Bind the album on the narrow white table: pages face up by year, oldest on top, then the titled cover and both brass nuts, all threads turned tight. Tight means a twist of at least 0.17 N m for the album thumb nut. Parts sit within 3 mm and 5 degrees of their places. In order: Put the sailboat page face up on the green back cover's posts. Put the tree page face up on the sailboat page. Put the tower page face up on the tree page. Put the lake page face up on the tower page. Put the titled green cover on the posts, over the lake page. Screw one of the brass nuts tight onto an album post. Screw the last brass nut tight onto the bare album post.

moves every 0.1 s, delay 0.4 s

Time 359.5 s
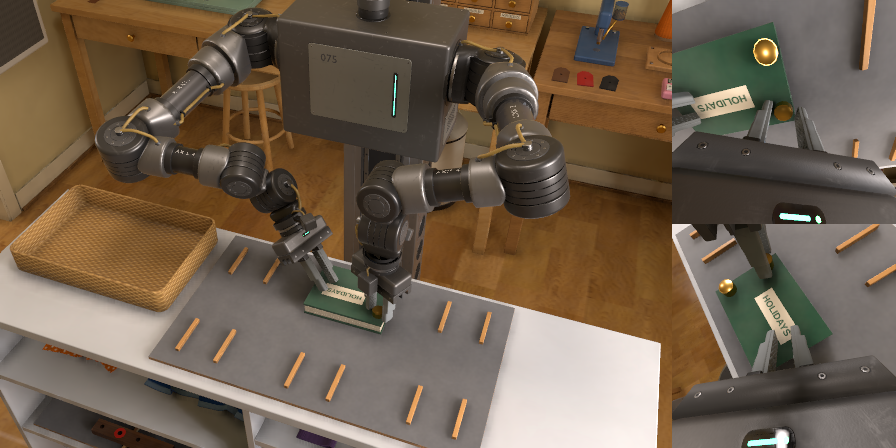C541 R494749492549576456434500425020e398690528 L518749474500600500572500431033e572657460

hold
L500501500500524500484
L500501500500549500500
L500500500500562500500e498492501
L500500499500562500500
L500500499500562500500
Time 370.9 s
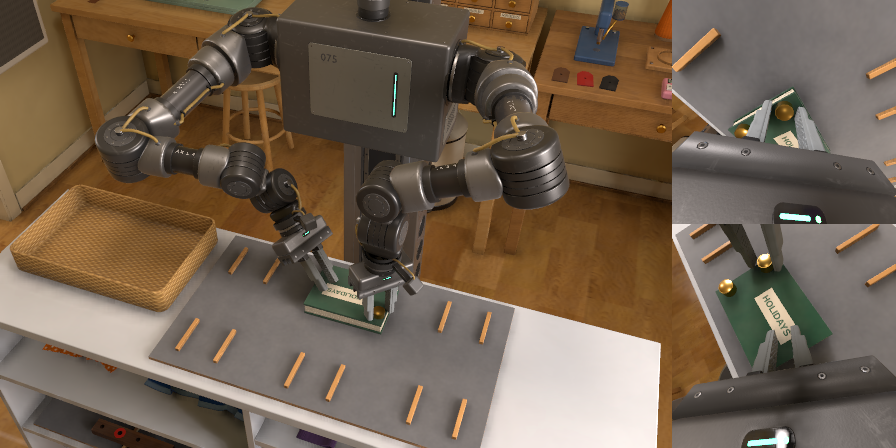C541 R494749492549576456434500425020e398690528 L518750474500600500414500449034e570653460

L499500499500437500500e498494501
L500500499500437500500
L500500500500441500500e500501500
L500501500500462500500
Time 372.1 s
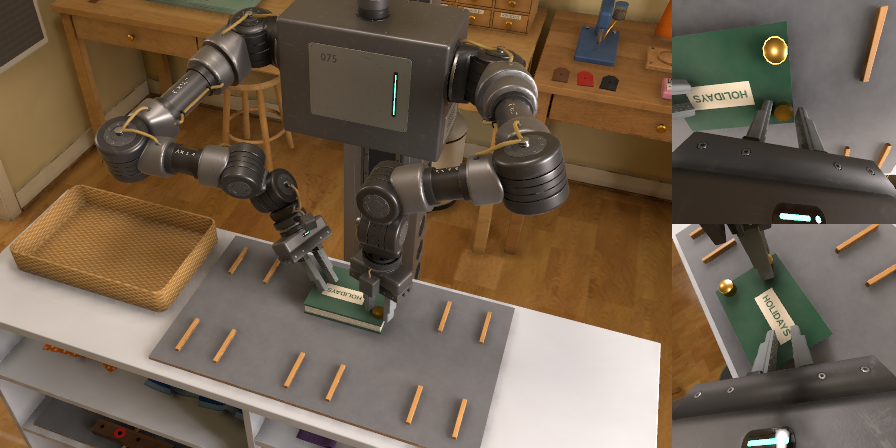C541 R494749492549576456434500425020e398690528 L518750474500600500576500435034e571655460

L500501500500563500500
L500501500500562500500e495494502
L500501500500563500500
L500501500500563500500
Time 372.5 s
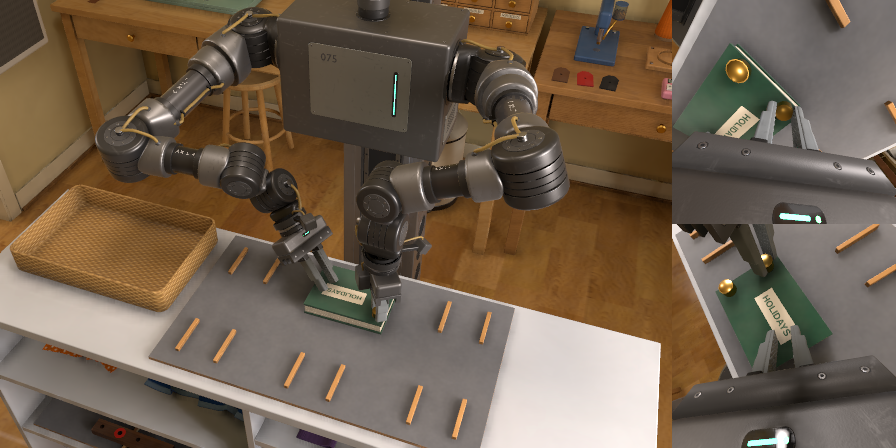C541 R494749492549576456434500425020e398691528 L518750474500600500510500400022e570653460

L500501500500563500500e496493502
L500501500500563500500
L500501500500562500500
L500501500500563500500e496492502
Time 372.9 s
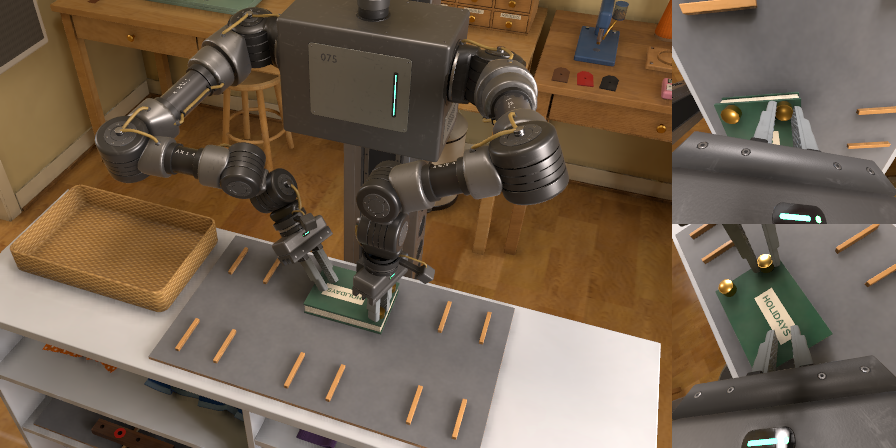C541 R494749492549576456434500425020e398691528 L518750474500600500429500430022e569651461

L500501500500563500500
L500501500500562500500
L501501500500562500500
L501501500500563500500e497493502
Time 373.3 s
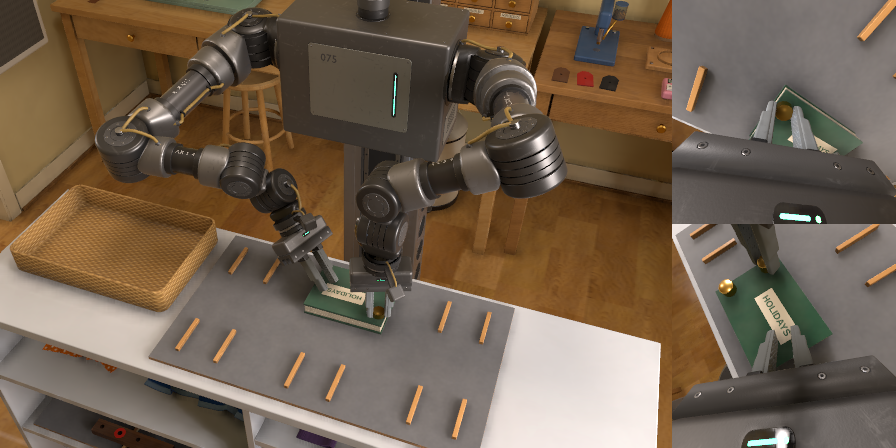C541 R494749492549576456434500425020e398691528 L518750474500600500400500510022e568648461

L501501500500563500500
L501501500500563500500
L501501500500563500500e495493503
L501501499500564500500e497495502
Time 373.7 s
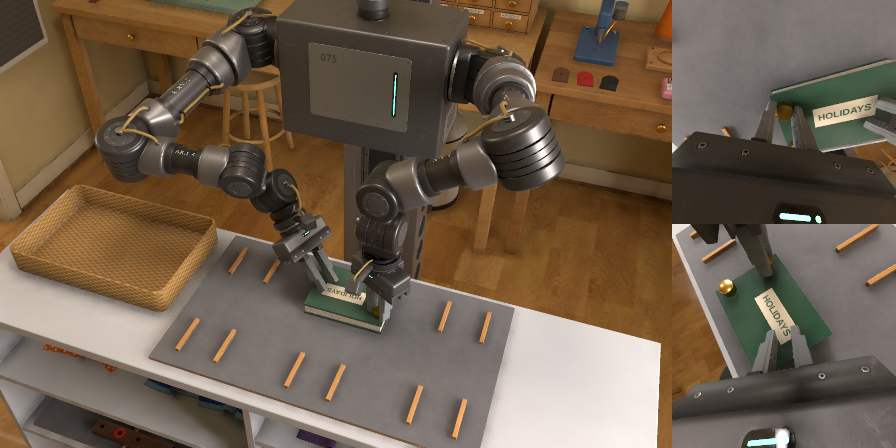C541 R494749492549576456434500425020e398691528 L517750474500600500444500583022e567646462

L501501499500560500500e502504499
L501501499500546500500
L501501499500531500500
L501501499500524500500
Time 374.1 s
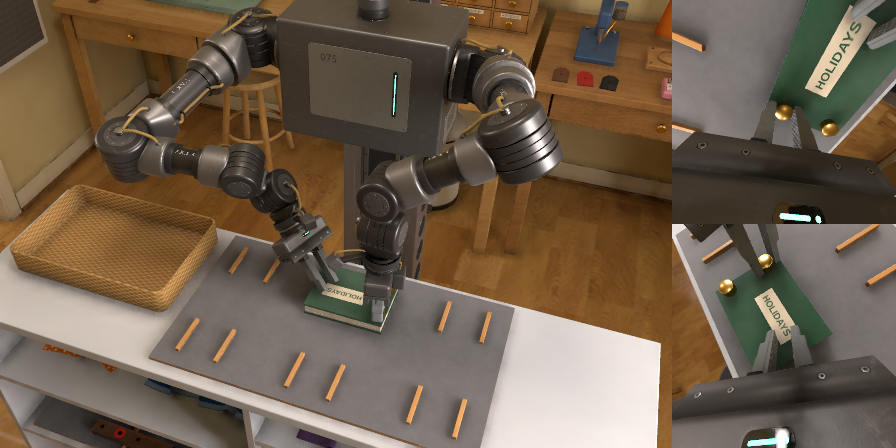C541 R494749492549576456434500425020e398691528 L517750474500600500530500595022e565643463

L501501499500522500500
L501501499500521500500
L501501499500521500500
L500501499500521500500
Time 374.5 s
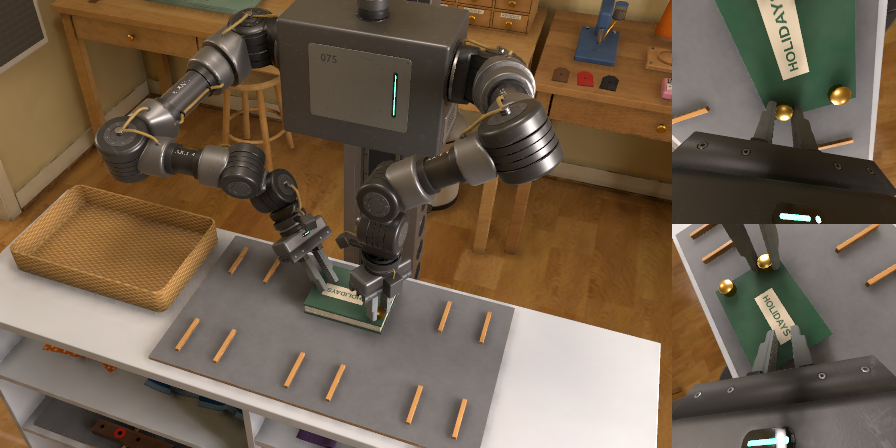C541 R494749492549576456434500425020e398691528 L518750474500600500582500557022e565643463

L500501499500522500500
L500501499499522500500
L500501499499522500500
L500501499500521500500
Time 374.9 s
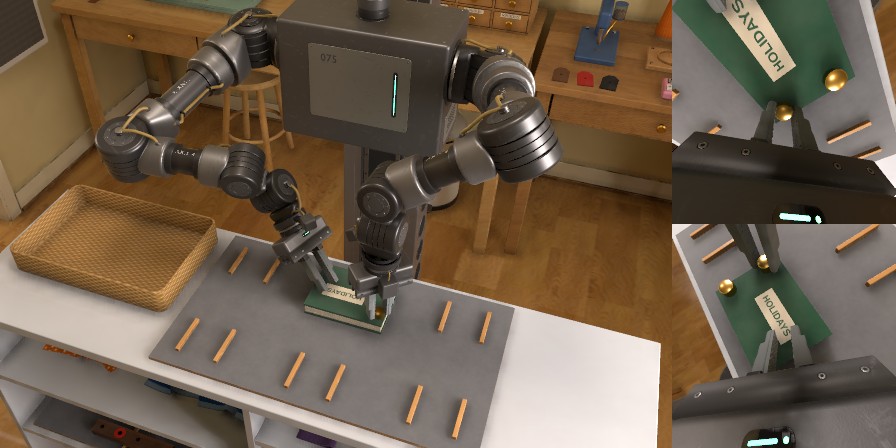C541 R494749492549576456434500425020e398691528 L518750474500600501595500531022e565643463

L500501499500520500500
L500501499500514500500
hold
hold
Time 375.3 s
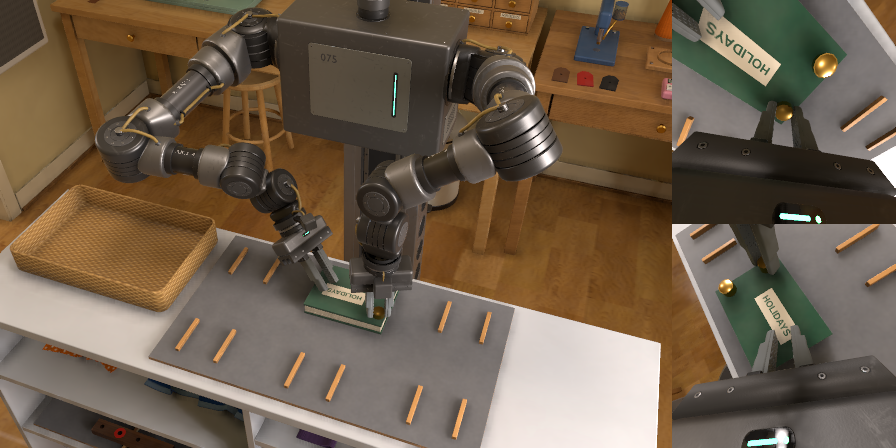C541 R494749492549576456434500425020e398691528 L518750474500600500600500502022e565642463

hold
L500501499500477500511e499500500
L500501499500452500500
L500501499500439500500
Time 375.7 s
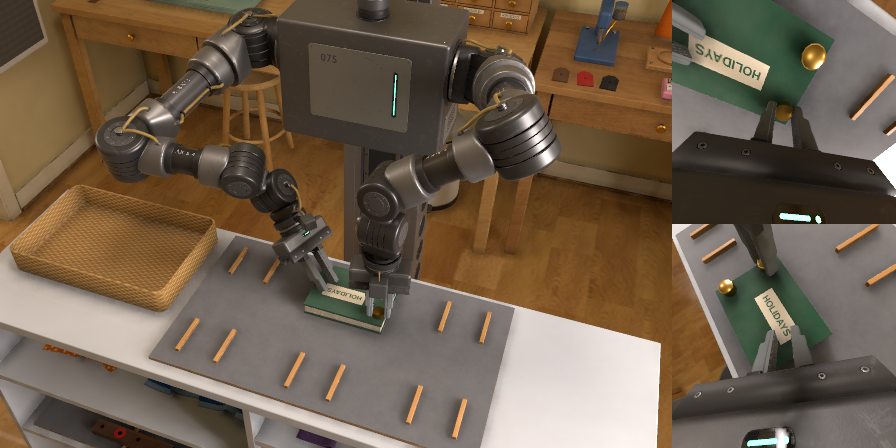C541 R494749492549576456434500425020e398691528 L518750474500600500599500483022e565642463

L500501500500439500500
L500500500500439500500e504505498
L500500500500439500500
L500500500500439500500
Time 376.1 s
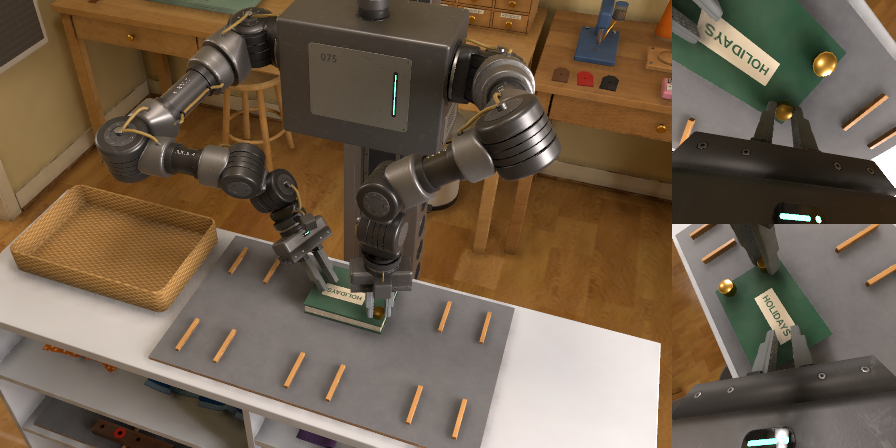C541 R494749492549576456434500425020e398691528 L518750474500600500600500503022e565642463

L500500500500439500500
L500500499500438500500e502505499
L499500499500439500500
L499500500500439500500
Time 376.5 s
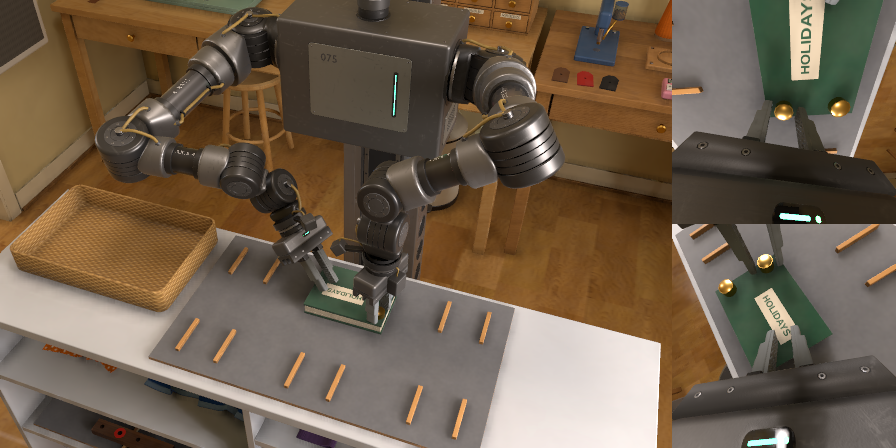C541 R494749492549576456434500425020e398691528 L518750474500600500553500585033e566645462

L500500500500443500500
L500501499500463500500
hold
hold
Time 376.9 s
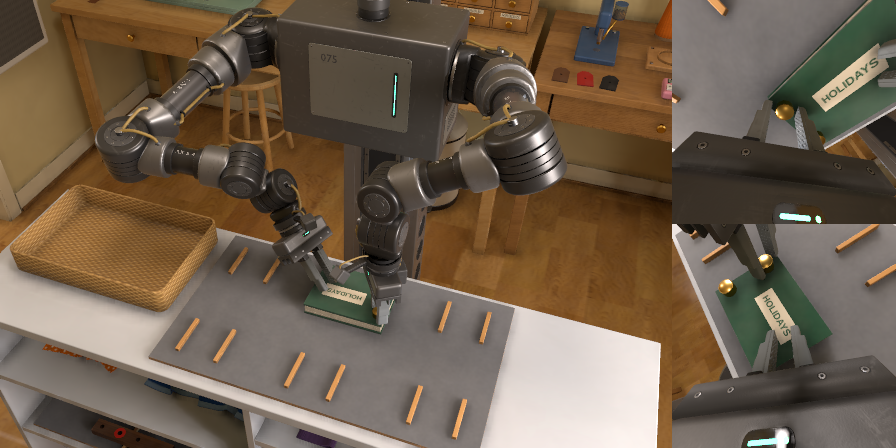C541 R494749492549576456434500425020e398691528 L518750474500600500470500595033e568647462

L500500500500500500500
hold
hold
L500500500500524500479e496494502
